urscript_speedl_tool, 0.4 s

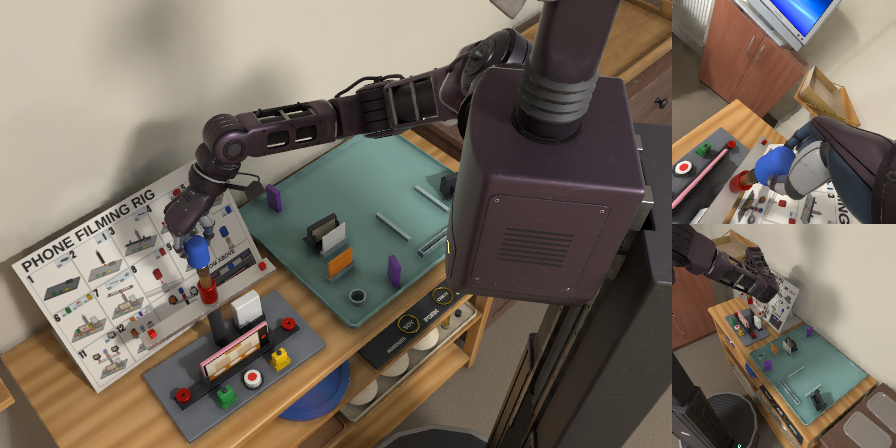R -241 869 697, 0 100 0, -78 0 -63, 16, tips 12 20 104, 13 58 105, 6 38 53, -8 36 47, -18 36 43. Base. Camera 1184, -1 76 65, 100 1 0

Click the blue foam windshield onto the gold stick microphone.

speedl(in_tool([0.001, -0.001, -0.001, 0.00, 0.00, 0.00]), a=5)
rq_move(248)
set_thumb([0.000, 0.000, 0.000])
set_index([0.000, 0.000, 0.000])
set_middle([0.000, 0.000, 0.000])
set_ring([0.000, 0.000, 0.000])
set_little([0.000, 0.000, 0.000])
set_base([0.000, 0.000, 0.000])
